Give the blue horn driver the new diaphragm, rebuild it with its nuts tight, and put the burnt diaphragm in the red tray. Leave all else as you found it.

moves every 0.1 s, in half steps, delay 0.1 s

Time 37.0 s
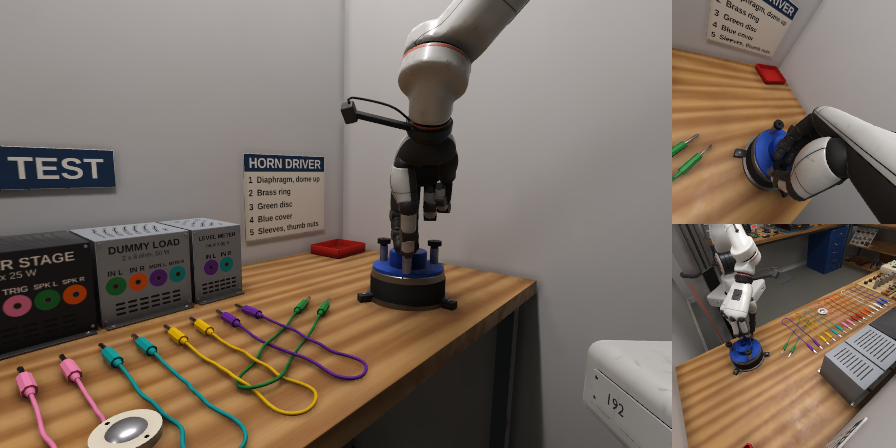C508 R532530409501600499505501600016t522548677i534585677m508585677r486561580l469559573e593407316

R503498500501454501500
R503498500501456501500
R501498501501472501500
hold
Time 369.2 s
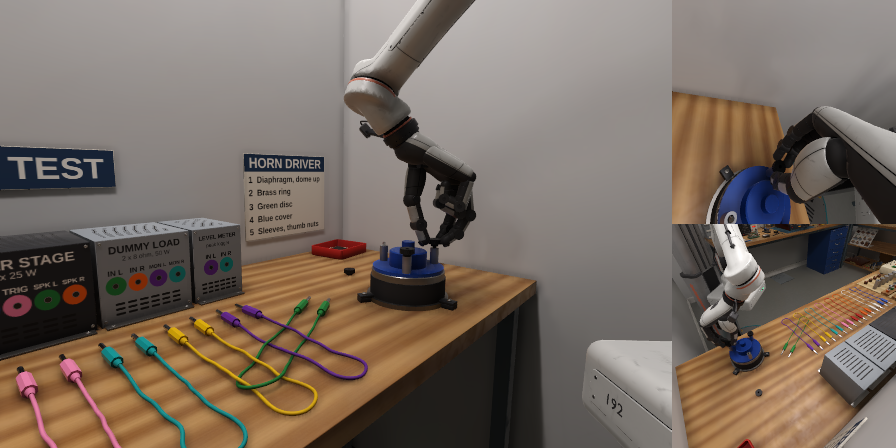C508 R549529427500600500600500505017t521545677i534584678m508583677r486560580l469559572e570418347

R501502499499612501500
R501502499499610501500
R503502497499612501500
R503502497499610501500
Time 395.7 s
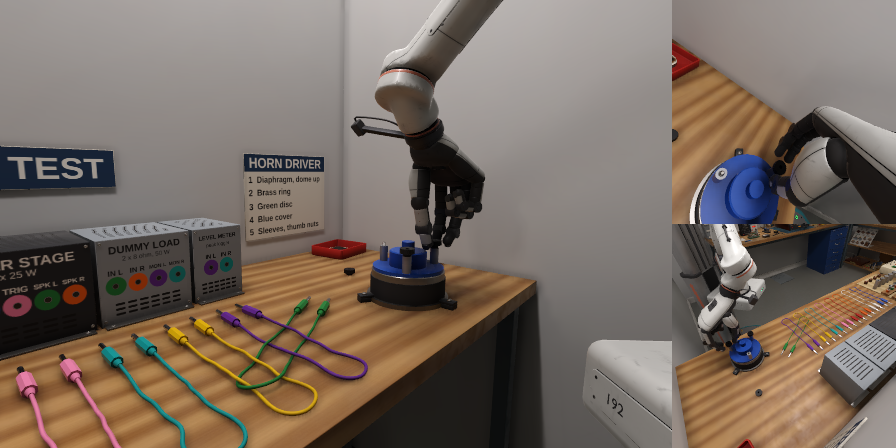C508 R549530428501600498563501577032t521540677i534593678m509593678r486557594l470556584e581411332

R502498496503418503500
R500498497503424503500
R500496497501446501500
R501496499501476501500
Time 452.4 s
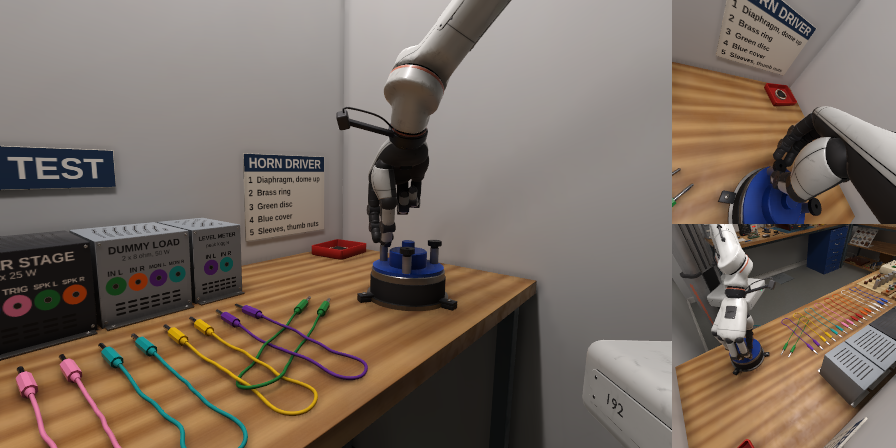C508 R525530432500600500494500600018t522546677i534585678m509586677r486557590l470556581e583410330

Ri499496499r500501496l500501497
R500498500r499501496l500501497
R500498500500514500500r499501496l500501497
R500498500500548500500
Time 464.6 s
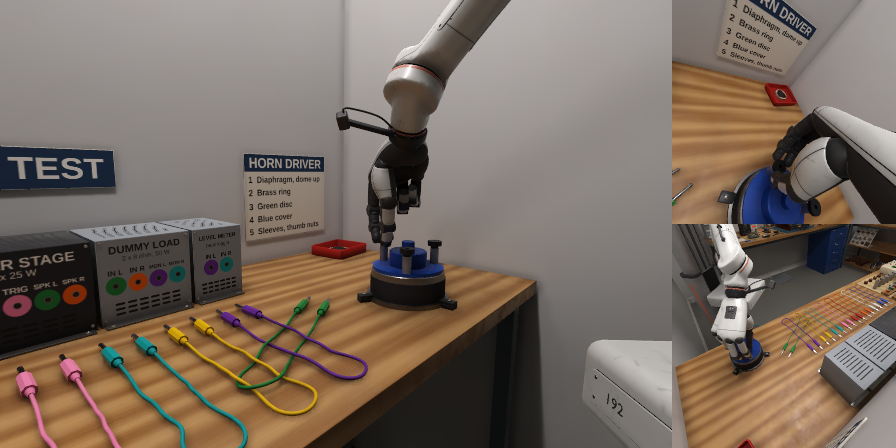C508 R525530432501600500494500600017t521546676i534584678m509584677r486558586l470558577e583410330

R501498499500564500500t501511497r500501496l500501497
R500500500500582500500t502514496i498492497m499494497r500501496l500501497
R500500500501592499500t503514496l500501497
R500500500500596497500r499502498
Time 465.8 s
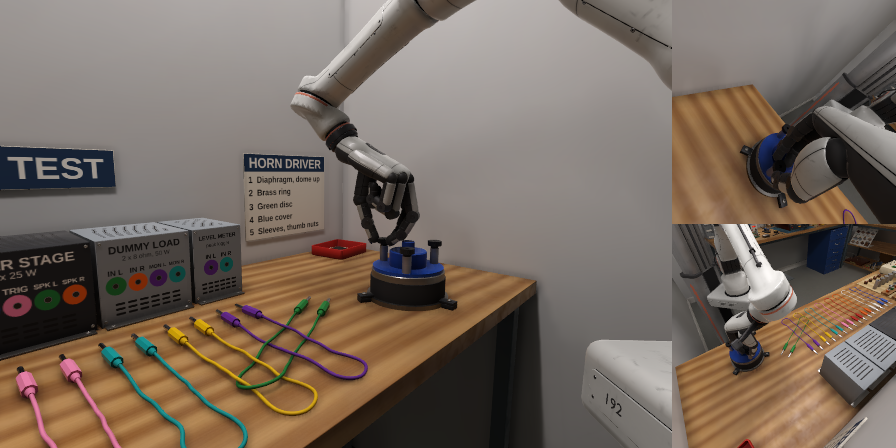C508 R525530433500600501590500456016t521546676i533584678m508584677r486561580l469559572e554435363

R503500497499610501500
R503498497499606501500
R503498497500602503500
R503498497500596503500
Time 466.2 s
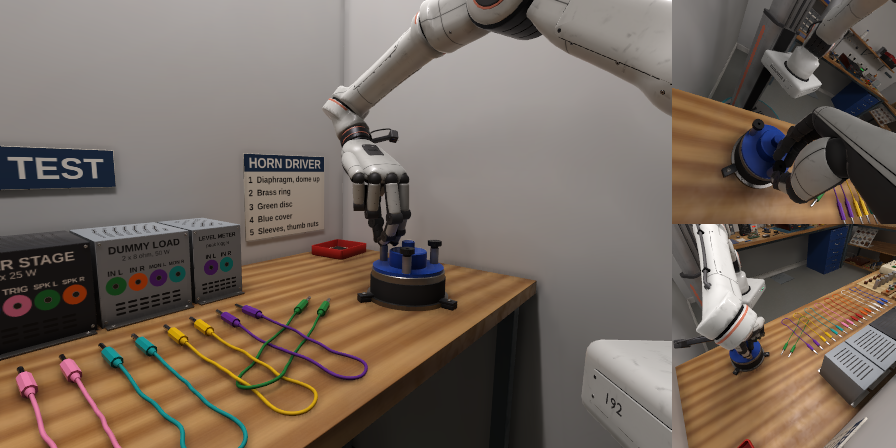C508 R525530433501600501539500408016t521546676i533584678m508584677r486561580l469559572e558444374

R503498497498576504500
R501498499498540504500
hold
Rt503512497i499493498m500496499r500501499
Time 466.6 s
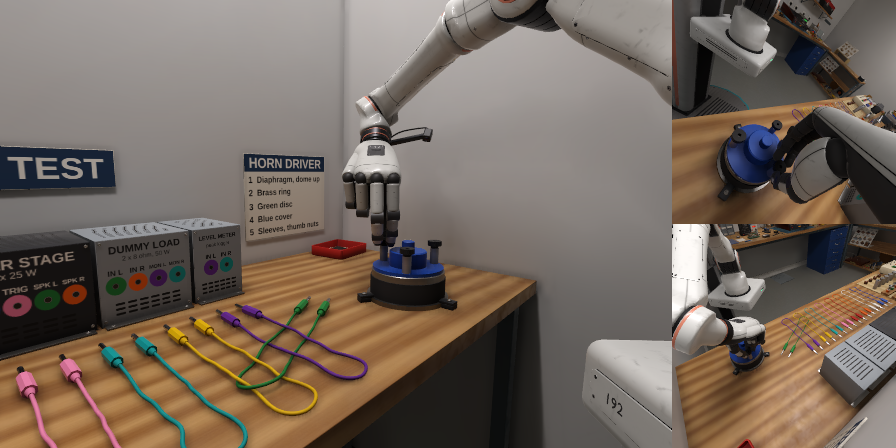C508 R525530433501600499487500401016t520546676i533583678m508584677r486561580l469559572e566441376

R500498497501500501500t502510498i499494499m500497500
Ri499494498
Rm500497499
hold
hold
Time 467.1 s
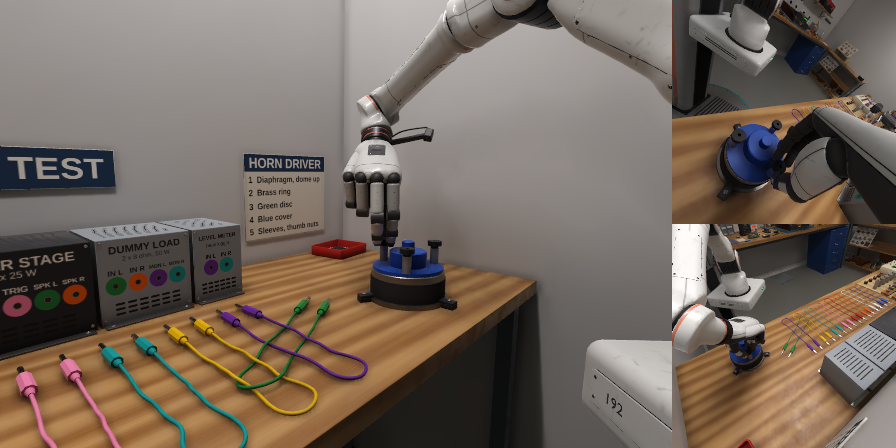C508 R525530433500600500487500401017t521546677i534584678m508584678r486561579l469559572e566440376

R502500496
hold
Rt503511497
Rt503513496i499494498m500496498
Rt503515496i499493498m500495498
Rt502512496i499494498m500496498
Rt501505499i499498499m500499499
R502500496500496500500t500499500i500501500m500501500
R501500499500464500500t500499500i500502500m500502500
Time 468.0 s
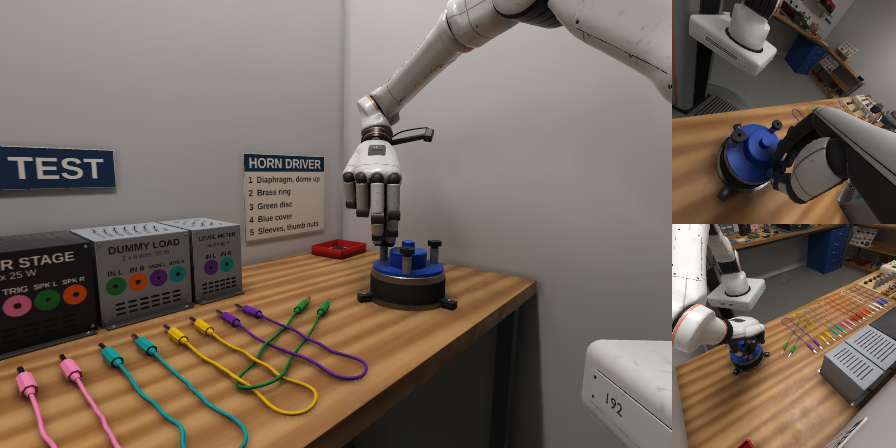C508 R525530432500600500487500401018t520545676i534584678m508584677r486561579l469559572e566440376

R501500499500430500500t500499500i500502500m500502500
R500500497500410500500t500498500i500503500m500503500
R500500497499400499500t500495500i500506500m500506500r500499501l500499501
R499498499500394497500t500494500i500507500m500507501r500496504l501498505
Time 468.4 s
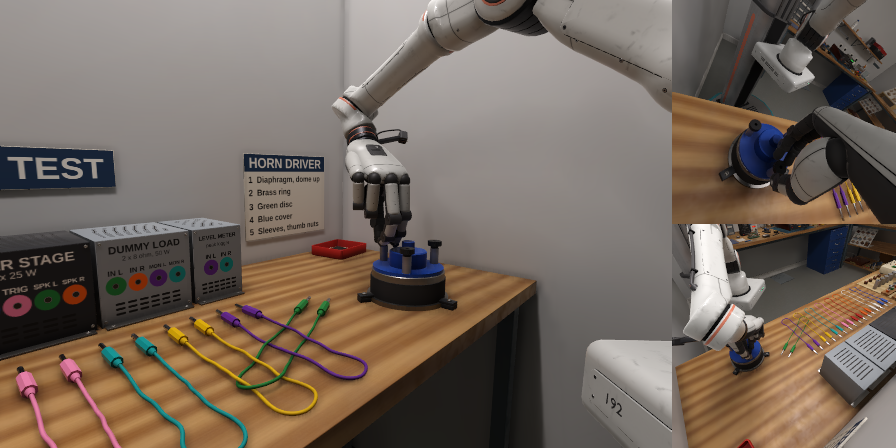C508 R525530432498600500540501408024t521542677i534587678m508587677r486561579l469559572e560442375

R499498499502392496500t501497500r500497509l500498504
R501496499502392496500t501501500r500500507l501498507
R503498500500388497500m501503501r500499504
R503500500501388499500r500500503l500500504
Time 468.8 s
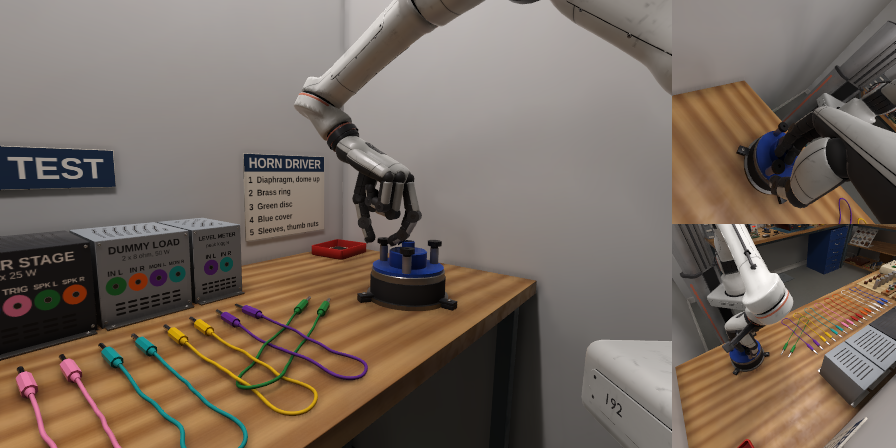C508 R525530432499600499594500466031t521539677i534593678m508589677r486559588l469556579e554436365

R501500499503388500500m501504501r500500503l500500502
R500496497503390500500r500500503l501500502
R500494497503394500500m500501500r500500503l501500502
R500494497501396501500m500499500l501500502
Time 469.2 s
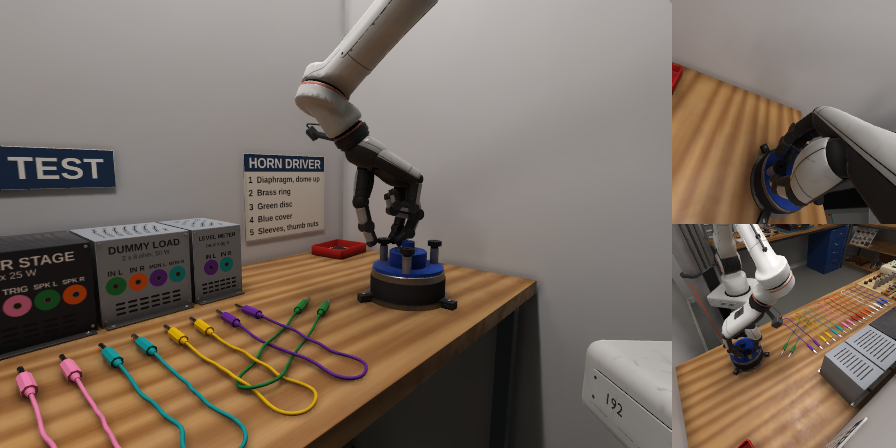C508 R525530433500600499588500547033t521540677i534593678m509594678r486558591l469556582e561422349

R502496496501400501500m500499500r500499502l500499502
R502496496501406501500
R502496496501412501500
R500496497503420503500
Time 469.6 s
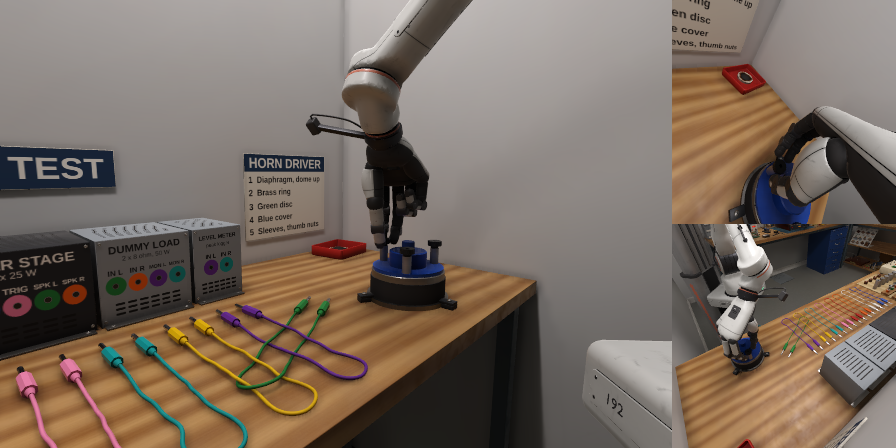C508 R525530432501600499540501592032t521540677i534593678m509593678r486557594l469555585e575413336

R500498497501432504500
R501496499501462504500
R501496501503488503500
hold
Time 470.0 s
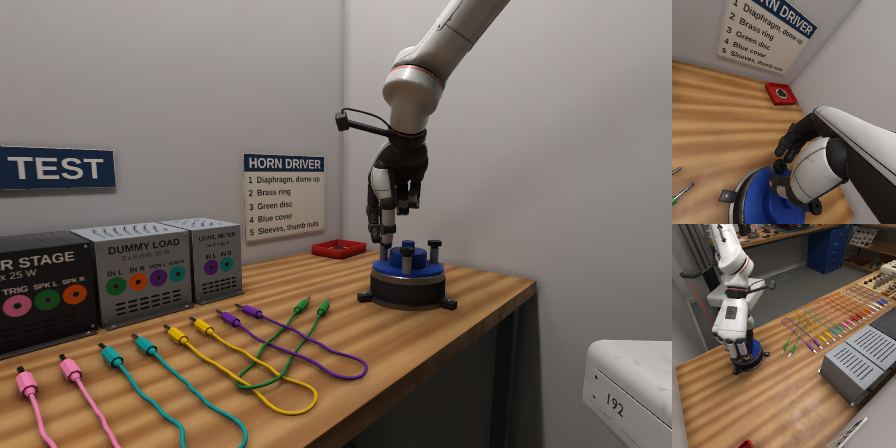C508 R525530432501600500493500600032t521540677i534593678m509593678r486557594l469555585e583410330

hold
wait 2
R500496500
hold
hold
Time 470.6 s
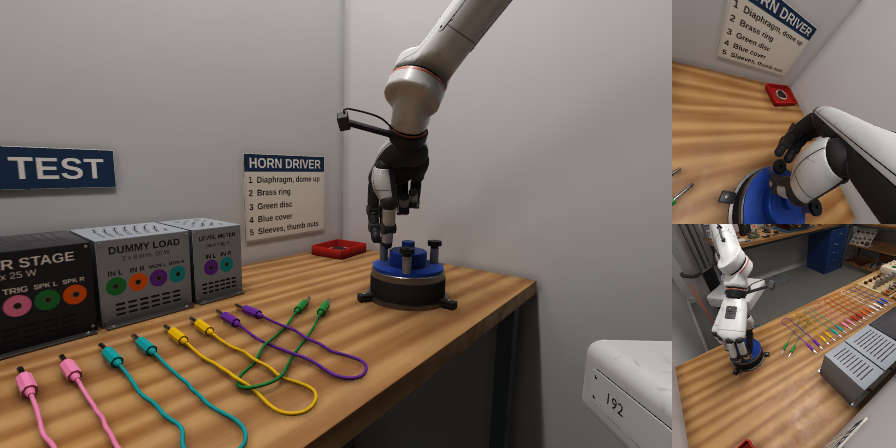C508 R525530432500600500493500600032t521540677i534593678m509593678r486557594l469555585e583410330

hold
Rt500504500i500497500m500496500
Rt500505500i500491500m500495500
Rt500505500i500494500m500495500
Rt500504500i500495500m500495500
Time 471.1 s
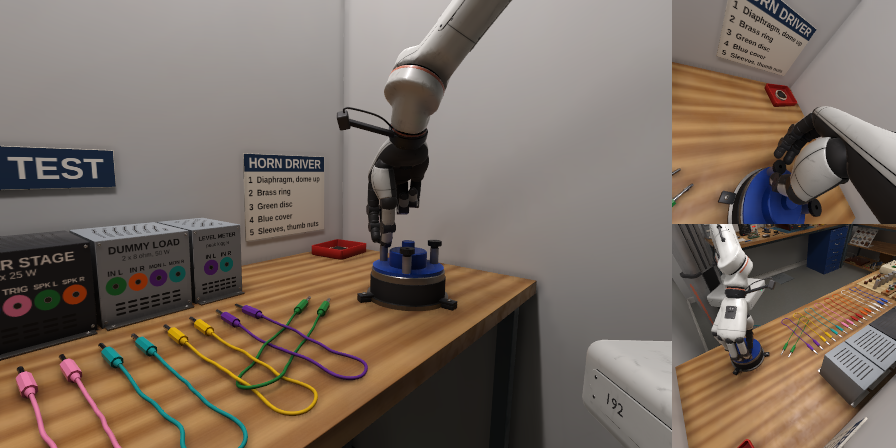C508 R525530432500600500493500600025t521543677i534589678m509590678r486557594l469555585e583410330

Rt500500499i500499500m500499500
Rt500504499i500498500m500499499r500500498l501501499
Rt500508498i499496499m500497498r500500496l501501496
Rt500506499i499497499m500498499r500500496
Rt500506498r500500496l501501496
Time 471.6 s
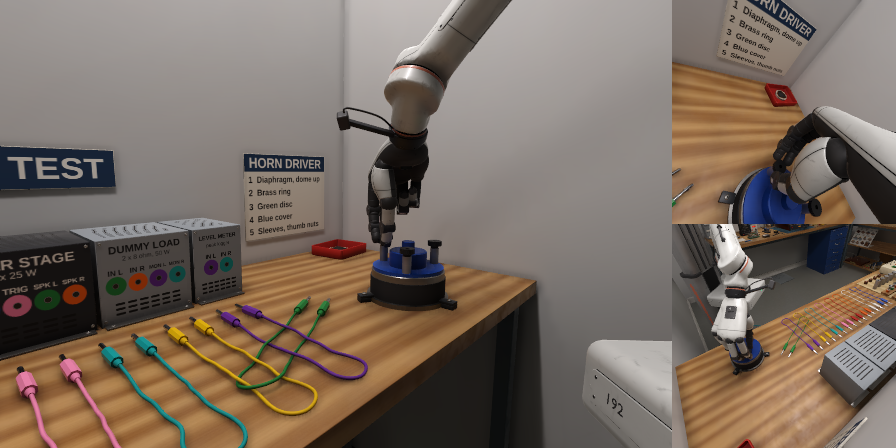C508 R525530432500600500493500600019t522546676i534585678m509586677r486557591l470556582e583410330

Rt501507498i499497499m499497499r500500496l501501496
Rt501509498i499496499r500500496
Rr500501496l500501497
R501498499500510500500i500495499m500496499r500501496l500501497
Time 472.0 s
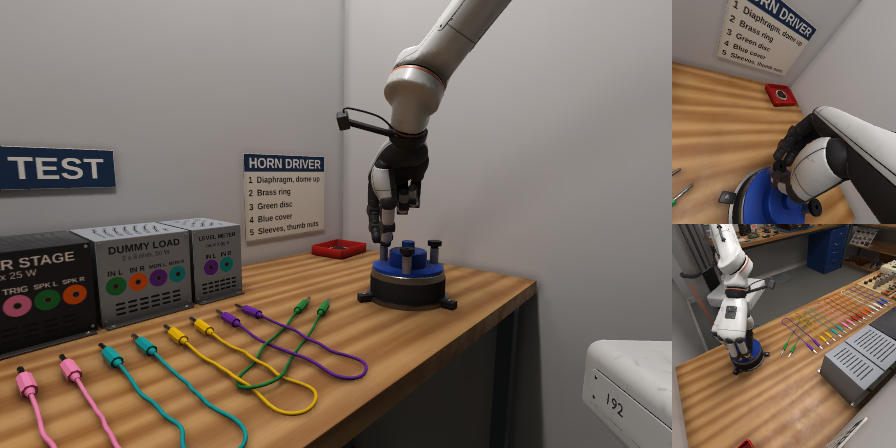C508 R525530432500600500493500600018t522546676i533585678m509586677r486557586l470557578e583410330

R501500499500542500500t500509498r500501496l500501497
R501500501499572499500t500510498i499494498r499501497l500501497
R500500500500588497500t501512497i498493498m500495498r499501498
R500500500500592497500t502514496r499502498l500501498
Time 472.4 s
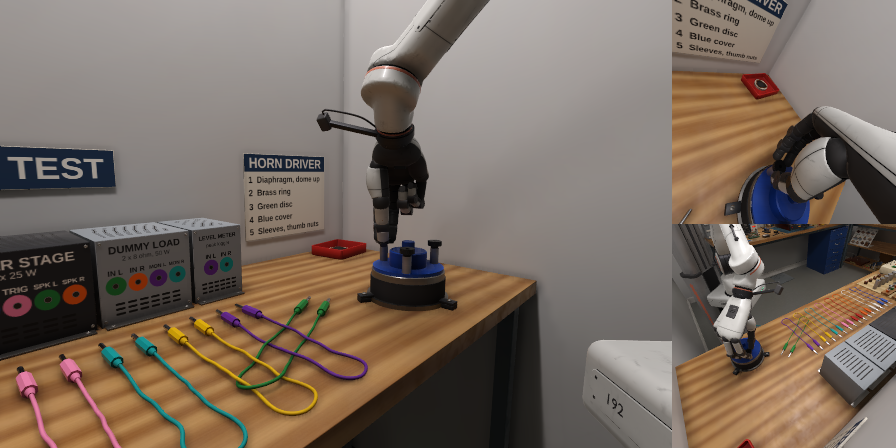C508 R525530432499600500531501595017t521546677i534584678m509585677r486558581l469559574e579411332

R503500500500596497500i499493498m500495498
R503500500499602499500r500502499
R503500500499604499500r500502499
R503500500499608499500t503515496
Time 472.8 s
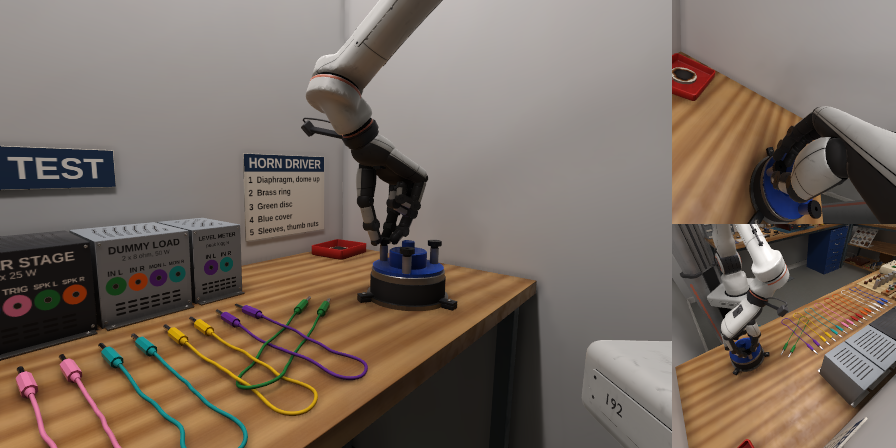C508 R525530432499600501587501550017t520546676i534584678m509585677r486560580l469560572e566418343

R503500500497610497500
R504500499497612500500
R504500499497608500500
R503500497497612500500
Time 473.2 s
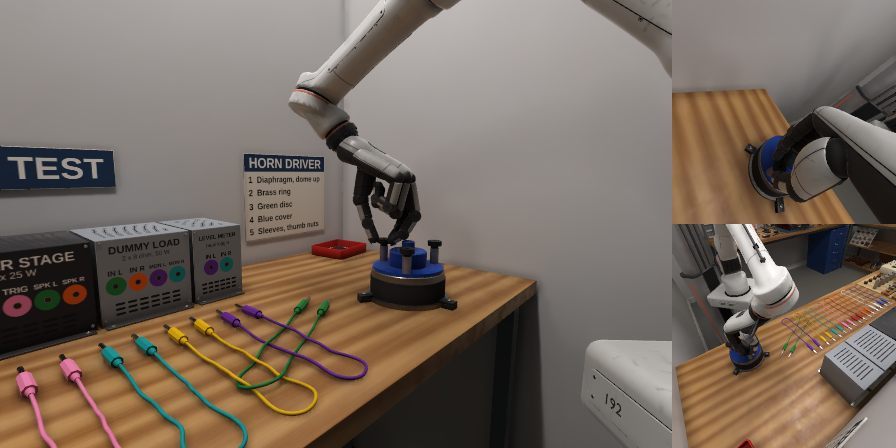C508 R525529433500600501595500469017t521547677i534584678m509585677r486561579l469560572e555432360

R503502497499610501500
R503500497499606501500
R503500497499602501500
R503500497500600503500
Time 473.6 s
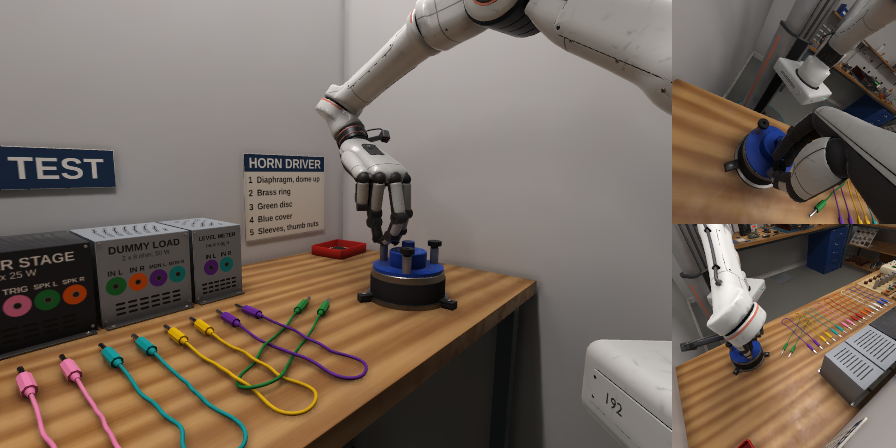C508 R525530433501600501542500409016t521547676i534584678m509585677r486561579l469560572e557443373

R503500497500592503500
R503498497498566504500
R502498496500528506500
hold
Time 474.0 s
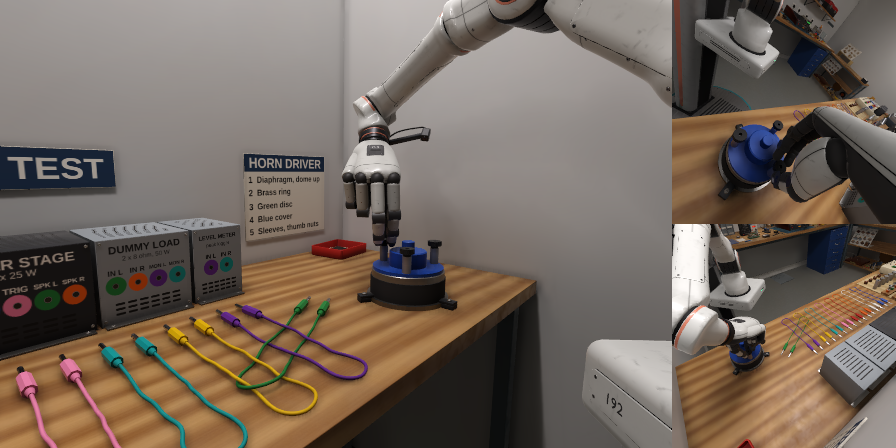C508 R525530433501600500487500401016t520547676i534583678m509585677r486561579l469560572e565441376

hold
R500500497t504513496
R500500497500492500500t502506498i499497499m500498499
R500500497500460500500t500499500i500501500m500501500
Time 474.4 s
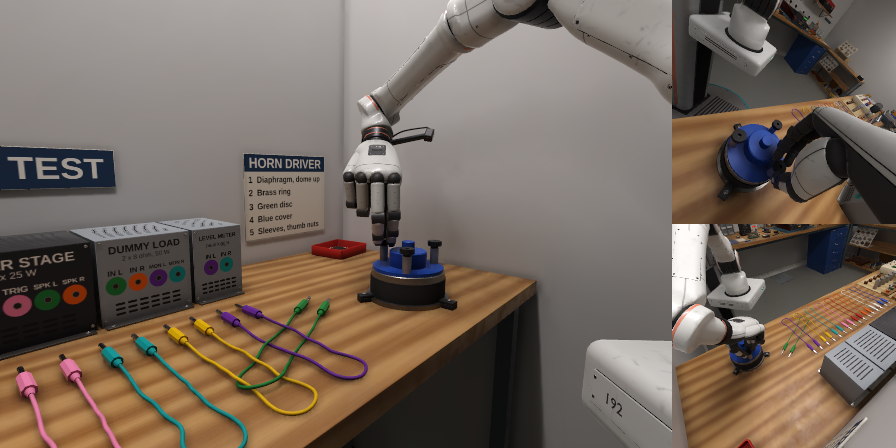C508 R525530433500600500486500401016t520547676i534583678m509585677r486561579l469560572e566440376

R500500497500428500500t500499500
R500500497500410500500t499499500i500502500m500502500
R500500497499398499500t499499500i500502500m500503500
R500498497500396497500t499497500i500504500m500504500
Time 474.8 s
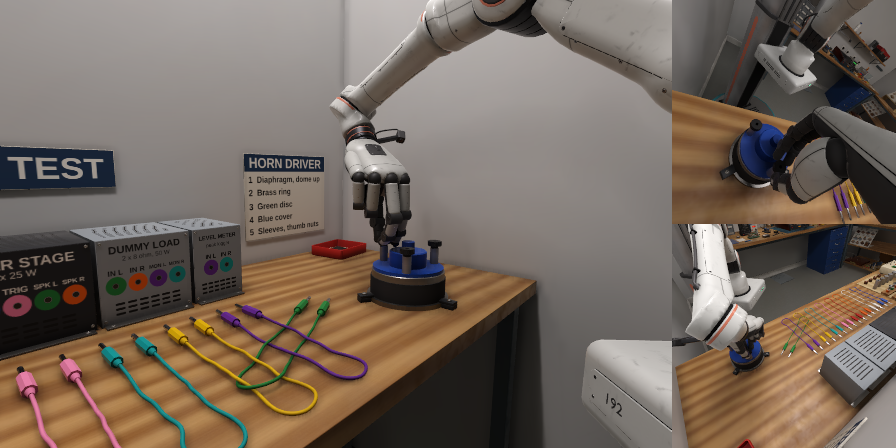C508 R525530433499600500533501406021t521544677i534585678m509586677r486561579l469560572e560443375

R500498497500390497500t500494500i500507500m500505500r500498506l501498505
R501498499500390497500t501495500m500504500r500498505l500498504
R501498499500388497500t501498500m500504501r500497509l501497508
R501500499501390499500t501501500m500505502r500500506l500499505
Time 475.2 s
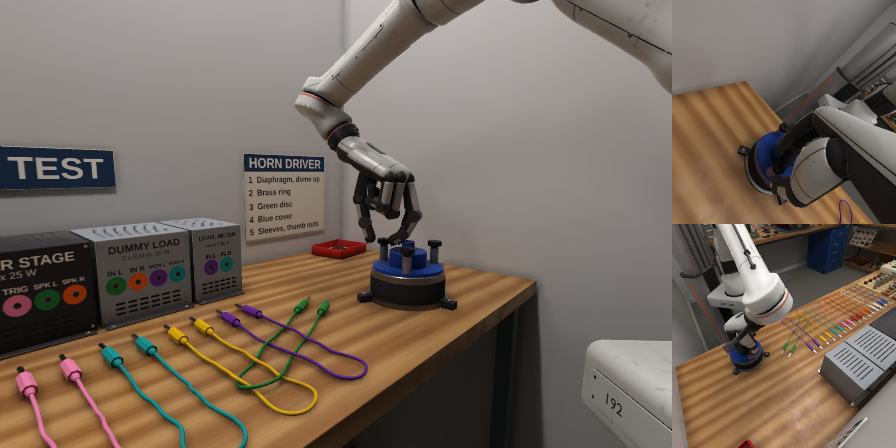C508 R525530432499600499591501458031t520539677i534592678m509589676r486559584l469558576e554436365

R500498497501390499500r500500505l500500504
R500496497501414499500m500501500r500500503l501500502
R500496497503460500500m500499500r500499504l501500502
Rr500499502l501500502
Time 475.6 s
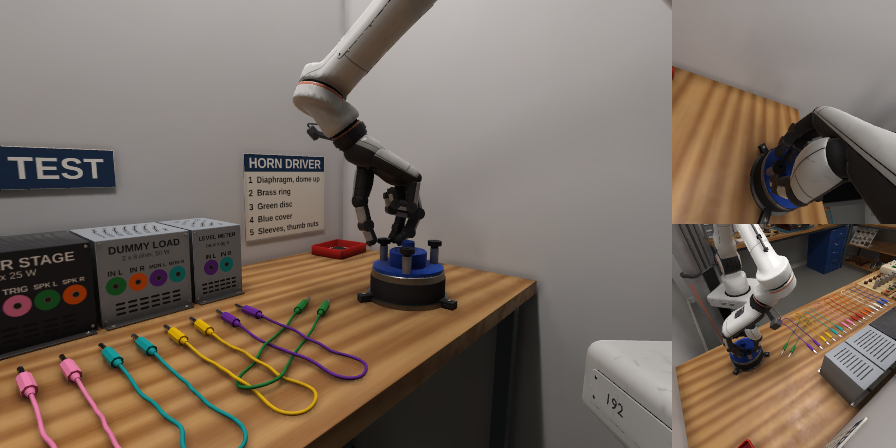C508 R525530432500600499595500533033t521540677i534593678m509594678r486558591l469556582e560423350

Rr500499502l500500502
Rl500499502
Rt500505500i500495500m500494500
hold
Rt500505500i500494500m500494500
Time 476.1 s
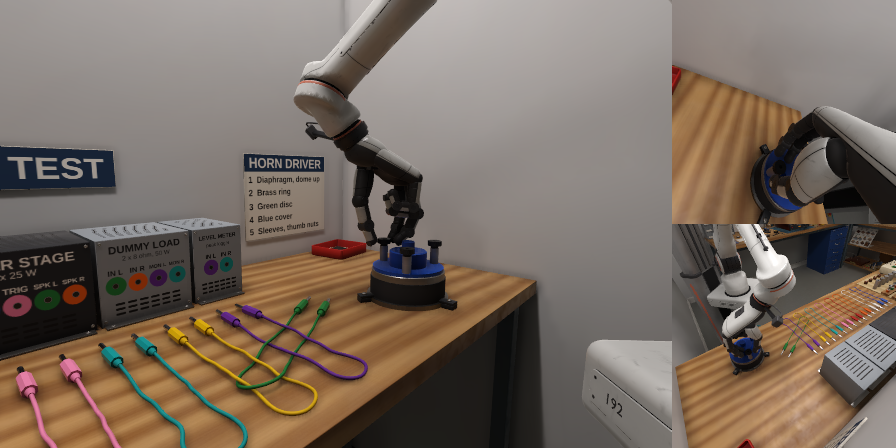C508 R525530433500600500593500537032t521540677i534593678m509593678r486557594l469556585e561422349

Rt500505500i500494500m500495500
Rt500502499i499499499m500499499
Rt501509497i499497498m500496497r500501498l501500498
Rt502518494i498493497m500492496r500500496l501501496
